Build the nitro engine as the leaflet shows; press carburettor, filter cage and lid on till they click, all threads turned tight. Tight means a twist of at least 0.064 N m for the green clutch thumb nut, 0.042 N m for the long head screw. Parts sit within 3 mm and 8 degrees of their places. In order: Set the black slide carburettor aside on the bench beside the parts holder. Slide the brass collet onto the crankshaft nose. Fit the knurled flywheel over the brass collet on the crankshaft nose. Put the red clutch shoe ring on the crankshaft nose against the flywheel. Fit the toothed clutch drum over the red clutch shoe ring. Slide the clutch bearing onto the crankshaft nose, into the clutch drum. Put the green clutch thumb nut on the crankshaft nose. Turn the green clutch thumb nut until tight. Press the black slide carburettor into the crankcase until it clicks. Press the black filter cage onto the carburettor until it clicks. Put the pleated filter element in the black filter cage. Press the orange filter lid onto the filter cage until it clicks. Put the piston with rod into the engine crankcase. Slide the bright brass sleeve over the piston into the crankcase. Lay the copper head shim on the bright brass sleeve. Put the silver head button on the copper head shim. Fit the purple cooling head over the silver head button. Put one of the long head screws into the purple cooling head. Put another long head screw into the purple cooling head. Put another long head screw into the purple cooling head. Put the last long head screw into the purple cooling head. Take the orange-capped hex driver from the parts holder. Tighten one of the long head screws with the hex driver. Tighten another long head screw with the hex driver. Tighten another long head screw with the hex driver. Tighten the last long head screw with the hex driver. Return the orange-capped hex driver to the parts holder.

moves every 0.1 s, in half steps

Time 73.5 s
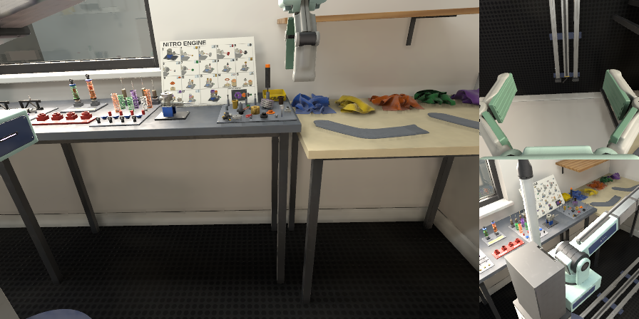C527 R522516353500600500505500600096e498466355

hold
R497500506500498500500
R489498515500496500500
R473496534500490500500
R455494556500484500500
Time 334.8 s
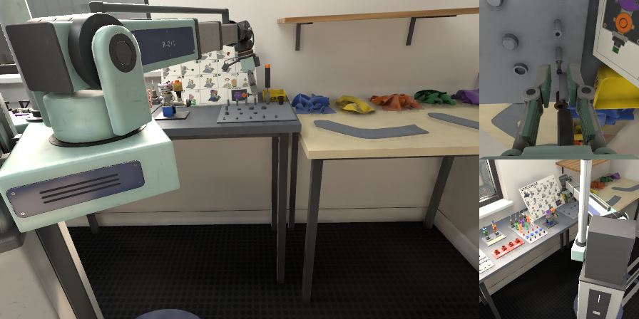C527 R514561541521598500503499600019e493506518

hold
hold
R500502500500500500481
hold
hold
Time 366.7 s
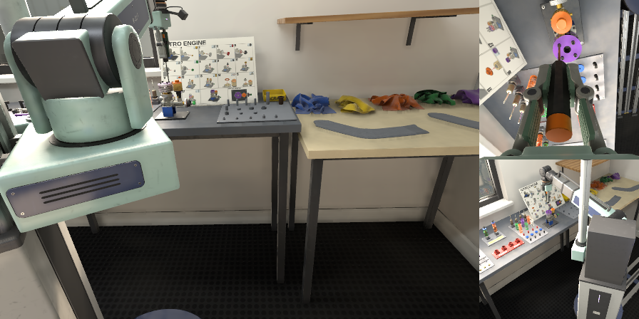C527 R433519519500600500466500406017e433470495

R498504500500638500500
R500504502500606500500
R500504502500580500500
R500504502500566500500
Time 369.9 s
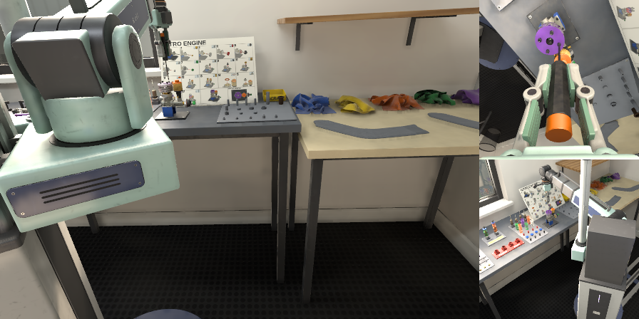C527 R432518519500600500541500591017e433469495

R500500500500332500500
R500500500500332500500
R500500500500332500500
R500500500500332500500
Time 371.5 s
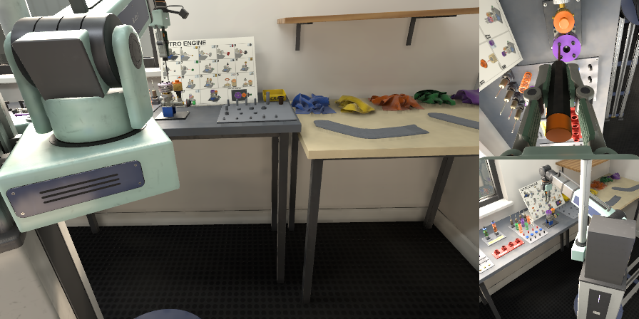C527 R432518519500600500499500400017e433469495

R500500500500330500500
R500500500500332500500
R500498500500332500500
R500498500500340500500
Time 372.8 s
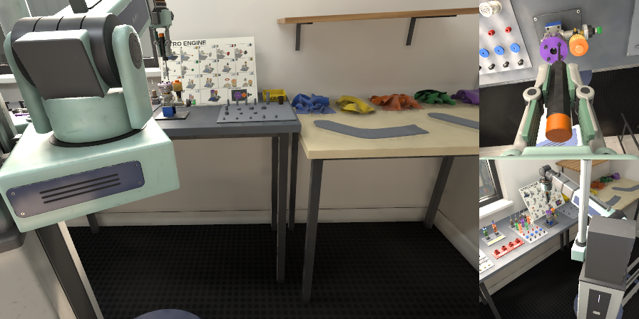C527 R432518519500600500599500485017e433469495

R500512500500518500500
R500512500500560500500
R500508500500606500500
R500506500500642500500
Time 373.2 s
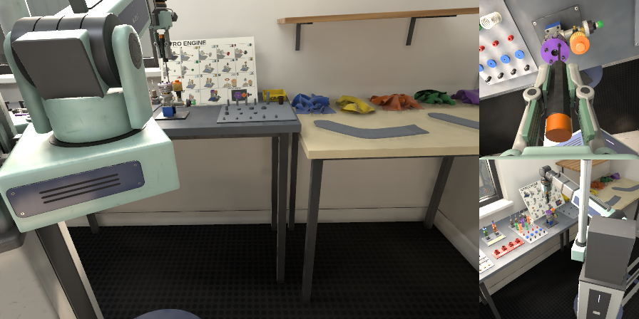C527 R432519519500600500593500462017e433470495

R500506500500660500500
R500506500500668500500
R500506500500664500500
R500506500500638500500
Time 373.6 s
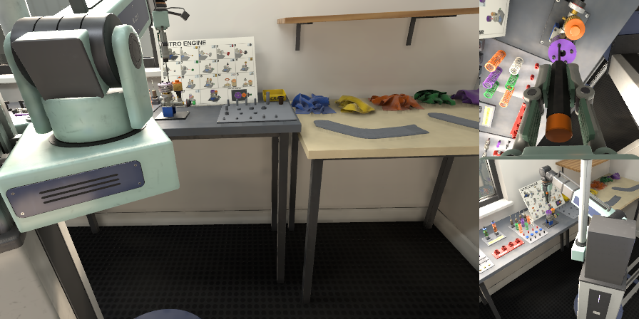C527 R433519519500600500533500406017e433470495

R500506500500606500500
R500506500500580500500
R500506500500566500500
R500506500500560500500
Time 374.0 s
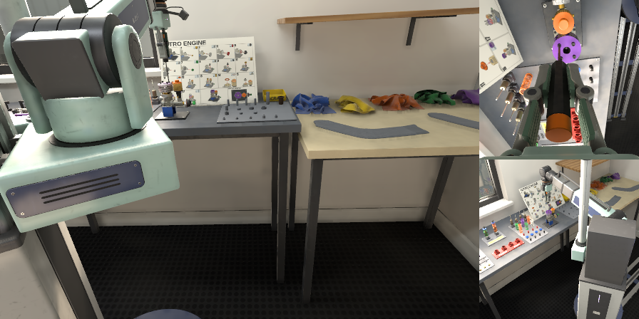C527 R433519519500600500482500402017e433470495

R500506500500562500500
R500506500500590500500
R498506500500622500500
R498506500500650500500
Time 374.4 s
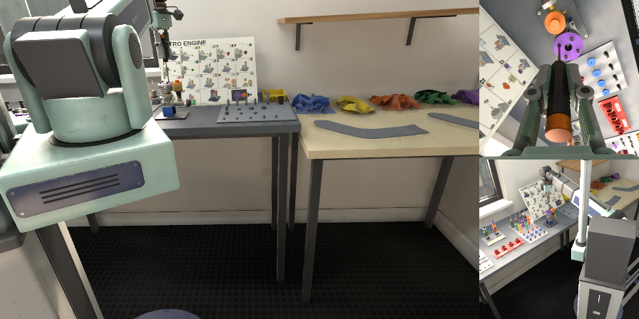C527 R433519519500600500443500418017e433470495

R498506502500664500500
R500506502500668500500
R500506502500670500500
R500506502500670500500
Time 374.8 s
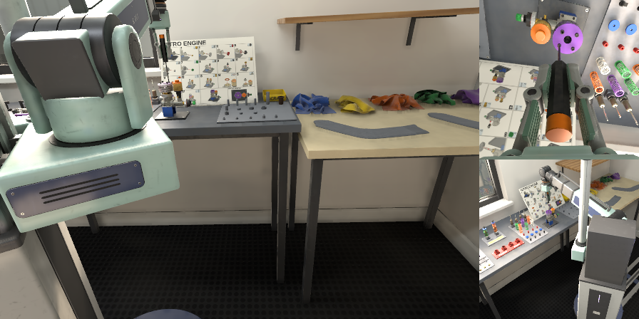C527 R432519519501600500401501490017e433470495

R500506500502672500500
R500506500502672500500
R500506500502672500500
R500506500500672500500
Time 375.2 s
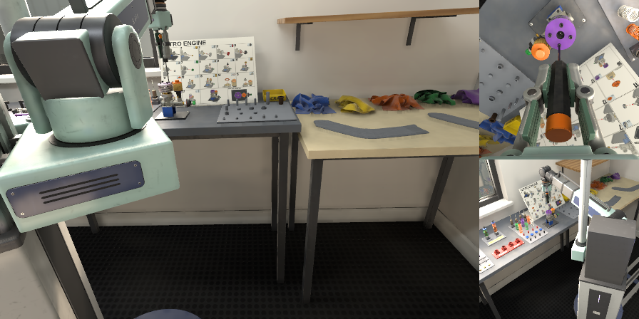C527 R432519519501600500430500571017e433470495

R500506502500672500500
R500506502500672500500
R500506500500666500500
R500506500500638500500
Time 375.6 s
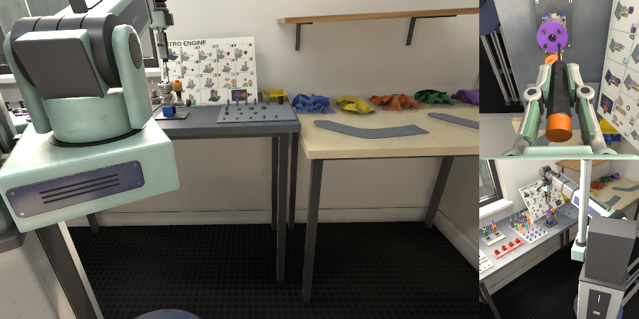C527 R432519519500600499501501600017e433470495

R500506500500606500500
R500506500500578500500
R500506500500564500500
R500506500500560500500
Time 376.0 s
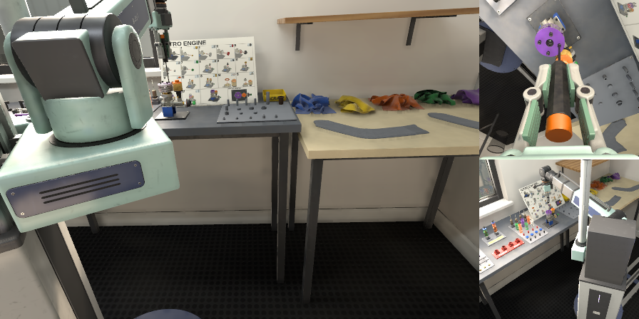C527 R432520519500600500559500581017e433470495

R500506500500564500500
R500506500500590500500
R500504500500612500500
R500498500
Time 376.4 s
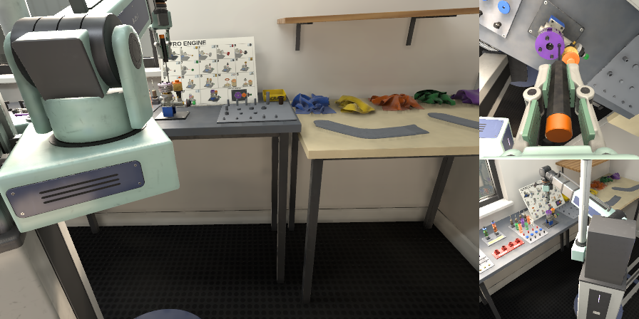C527 R432520519500600500587500550017e433470495

R500494500500536500500
R500492500500460500500
R500492500500400500500
R500496500500360500500
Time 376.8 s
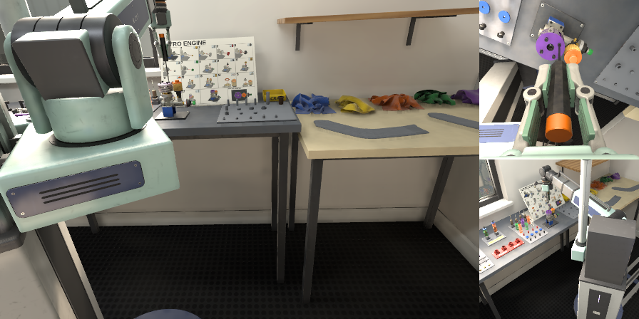C527 R432519519500600500586500550017e433469495

R500498500500342500500
R500500500500334500500
R500500500500332500500
R500500500500332500500
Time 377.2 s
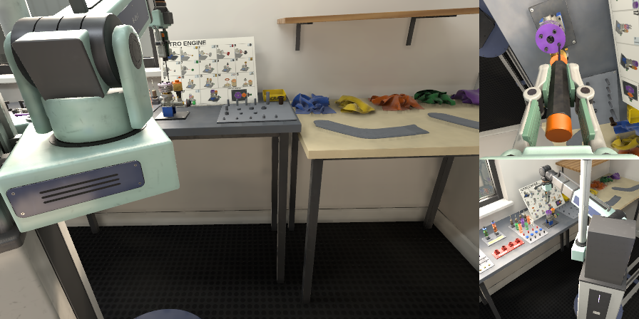C527 R432519519500600500530500595017e433469495

R500500500500332500500
R500500500500332500500
R500500500500332500500
R500500500500332500500
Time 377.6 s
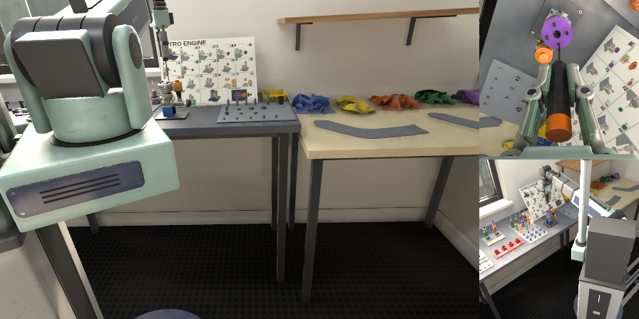C527 R432519519500600500436500577017e433469495

R500500500500332500500
R500500500500332500500
R500500500500330500500
R500500500500330500500
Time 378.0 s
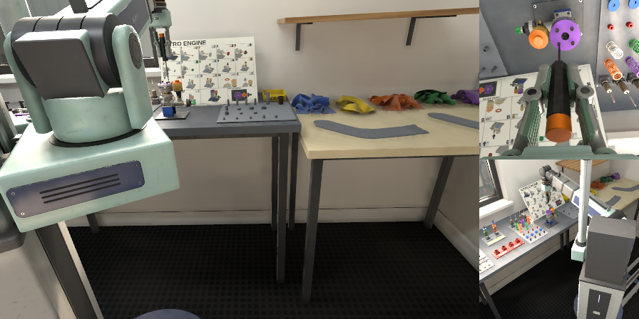C527 R432519519500600500400500499017e433469495

R500500500500330500500
R500500500500332500500
R500500500500332500500
R500500500500332500500
